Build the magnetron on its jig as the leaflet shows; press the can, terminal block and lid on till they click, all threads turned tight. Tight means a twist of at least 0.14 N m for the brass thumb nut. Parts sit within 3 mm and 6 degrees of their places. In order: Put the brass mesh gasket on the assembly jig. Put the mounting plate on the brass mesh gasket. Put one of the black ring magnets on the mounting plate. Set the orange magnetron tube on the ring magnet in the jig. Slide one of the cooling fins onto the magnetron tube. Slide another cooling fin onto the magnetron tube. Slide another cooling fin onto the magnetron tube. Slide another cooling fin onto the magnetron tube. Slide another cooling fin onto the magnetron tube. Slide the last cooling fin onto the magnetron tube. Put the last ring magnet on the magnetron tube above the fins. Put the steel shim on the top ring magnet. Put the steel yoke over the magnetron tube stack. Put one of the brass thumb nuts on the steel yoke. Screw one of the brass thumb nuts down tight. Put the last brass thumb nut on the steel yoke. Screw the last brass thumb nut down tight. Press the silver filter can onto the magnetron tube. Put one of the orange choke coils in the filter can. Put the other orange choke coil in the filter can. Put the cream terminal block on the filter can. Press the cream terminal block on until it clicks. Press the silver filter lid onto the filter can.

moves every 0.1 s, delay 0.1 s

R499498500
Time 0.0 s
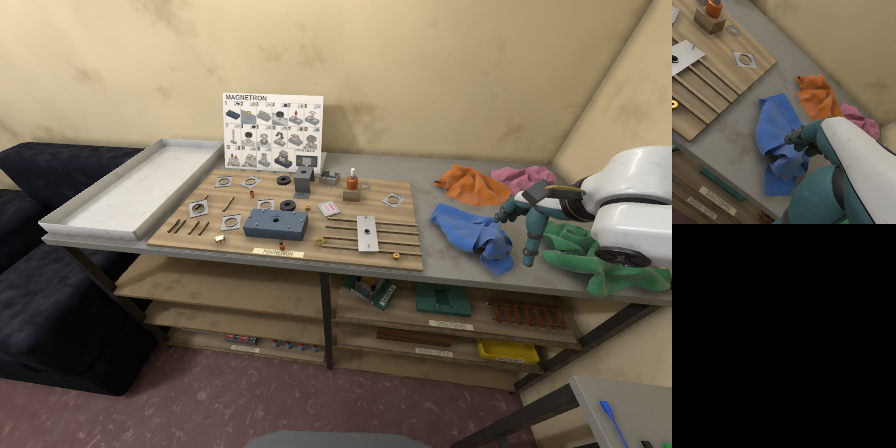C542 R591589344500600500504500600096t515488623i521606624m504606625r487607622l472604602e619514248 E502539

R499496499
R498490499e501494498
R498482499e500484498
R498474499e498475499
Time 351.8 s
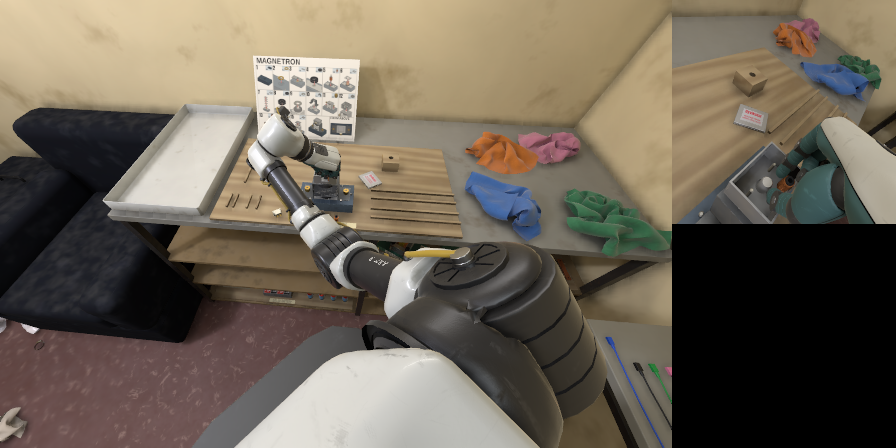C553 R496630400500598520597495523004t515534624i515561626m506543574r490540566l479539560e506610317 E459553

hold
Rt499499500
hold
R499498498
R498498498
R497498498t499498501
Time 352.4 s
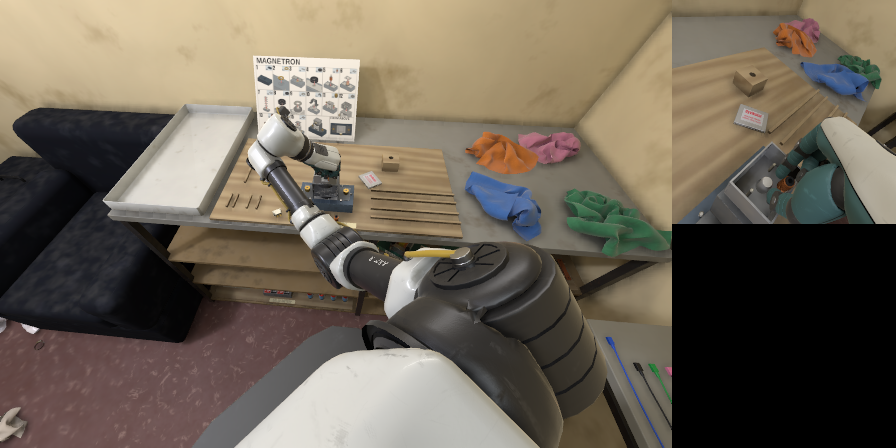C553 R496630400500598520597495523004t515534624i516561626m506543574r490540566l479539560e506610317 E459553

R497498499
hold
R500498500t499498500
R501498501
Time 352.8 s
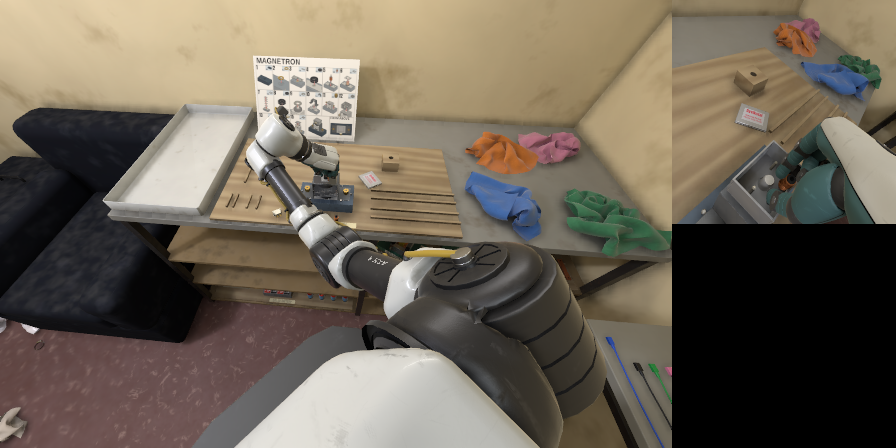C553 R496630401500598520597495523004t515533625i516561626m506543574r490540566l479539560e505610317 E459553

R502498501
R502498500t500501500
hold
R500498499
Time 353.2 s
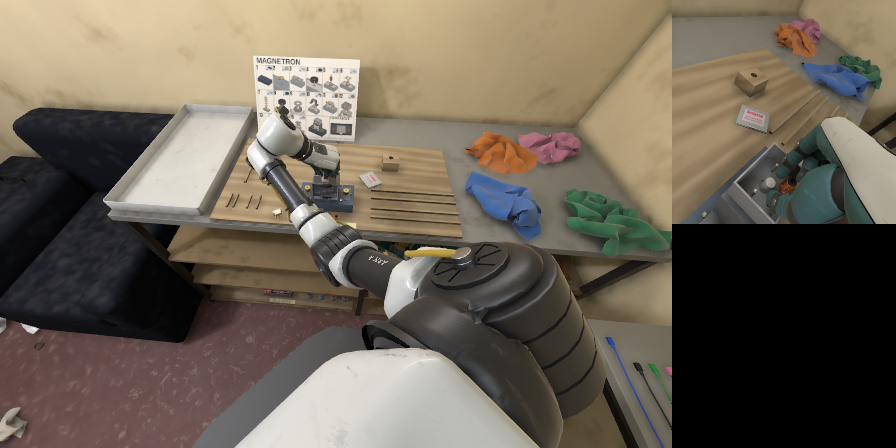C553 R496630401500598520597495523005t514532625i516561626m506543574r490540566l479539560e506610318 E459553

hold
hold
R502497498500498499500t501499500i500501500
R505495498499496498500
R506494497498495498500t500499500
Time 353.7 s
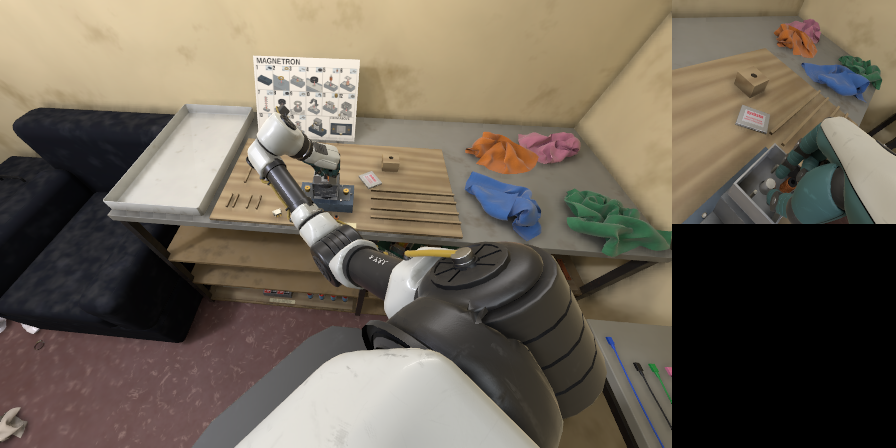C553 R497630401501598520597494524005t515533625i516561626m506543574r490540566l479539560e506610318 E459553

R505494497498494498500
R503496497498493497500
R501498497498492496500
R500498496498491495500
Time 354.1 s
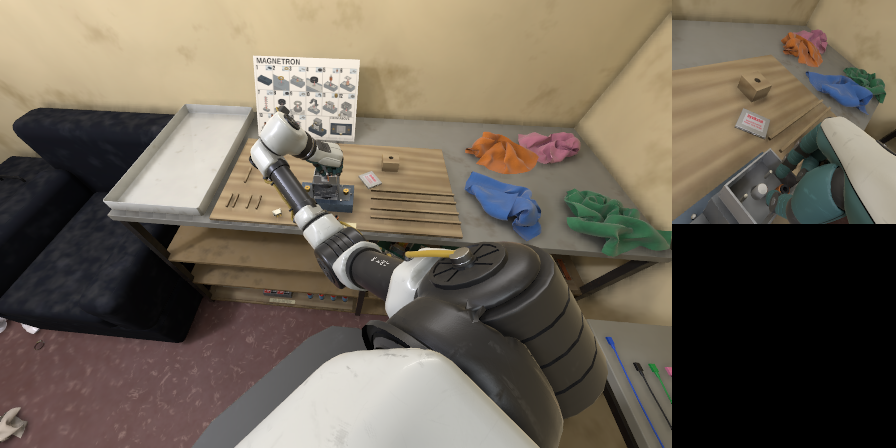C553 R498628401503599517594492533006t515532625i516562626m506543574r490540566l479539560e508611317 E459553

R499498495499491495500
R500498495499491496500
R500498496498491496500
R500498496498491496500
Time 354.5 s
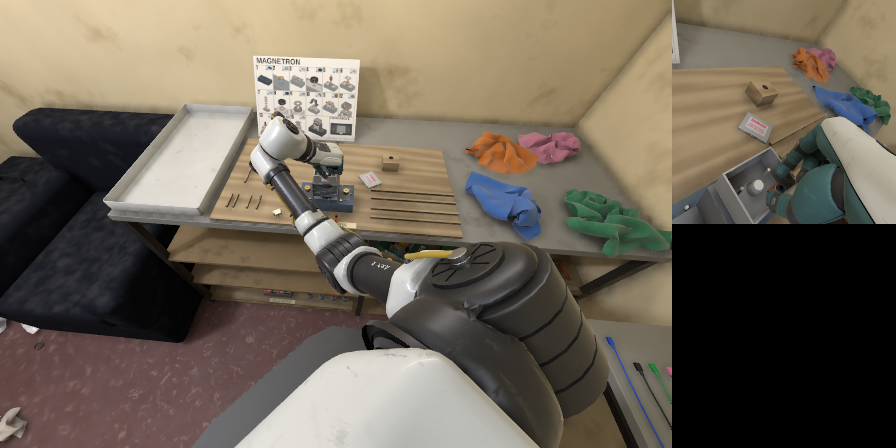C553 R499629400507599515589487545006t515532625i516562626m506543574r490540566l479539560e509614315 E459553

R499498496499492496500
R499500496500494497500
R500501497500496498500
R501502498500498499500
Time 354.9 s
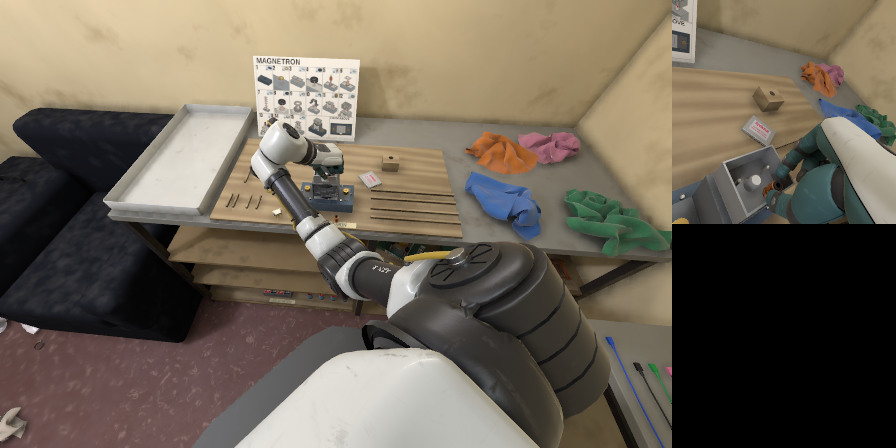C553 R499629399510598515583484553006t515532625i516562626m506543574r490540566l479539560e509615313 E459553

R501503499
hold
R500500498
hold
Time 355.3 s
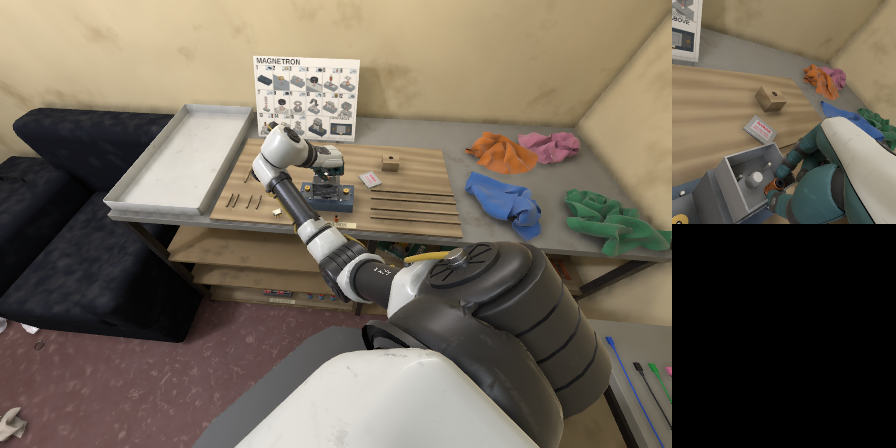C553 R499630399510598515582483554005t515532625i516561626m506543574r490540566l479539560e510616312 E459553

Ri499501500
hold
Ri499502500
hold
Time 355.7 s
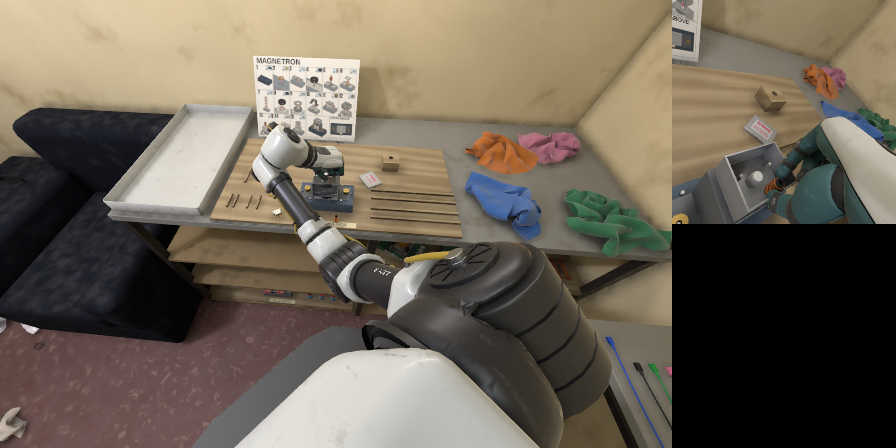C553 R499630398510598515582483554005t515532625i515561625m506543574r490540566l479539560e510616312 E459553

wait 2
R501499498t500506500i500496500
hold
Rt500506500i501495500
Rt500504499i500497499
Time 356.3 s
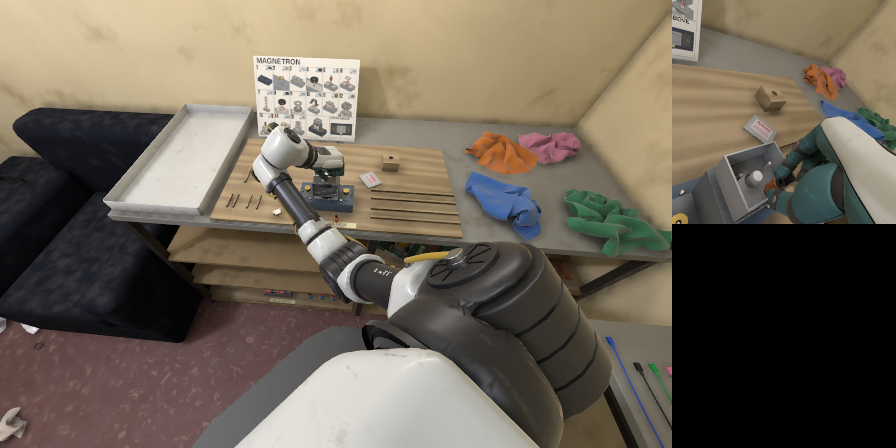C553 R499630398510598515582483554002t515535625i515560626m506543574r490540566l479539560e510616312 E459553

Rt500508497i501493497m500500498r500500499l500500498
Rt501512496i502489496m500500497r500500497l501500497
Rt501513495i502489496
Rm500500497r500500497l501501497
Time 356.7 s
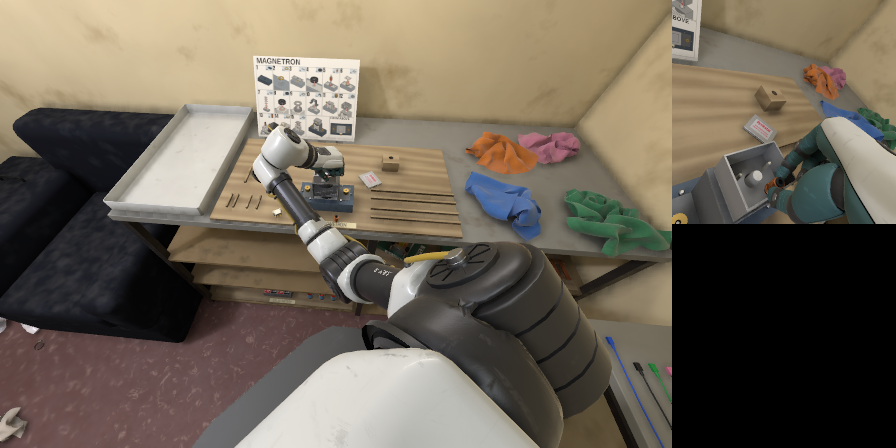C553 R499631398510598514582483554000t515536625i516559625m506544572r490540564l479539558e510616312 E459553

Rm500500497r500500497
R500497499i502489496m500500497l501501498
Rm500500497r500500497l500500498
R500496500
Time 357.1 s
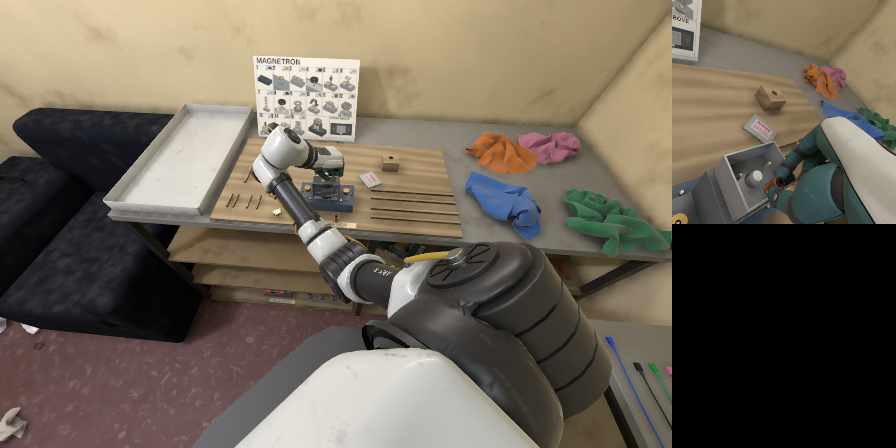C553 R499630398510598514582483554000t515536624i516558625m507544569r490540561l479540555e510616312 E459553

R499496500m500500497r500501497l500500498
R499496499t500509498i500493498m500500497l500501498
Rt500506499i500496499
R500497498m500501499r500501500l500501500
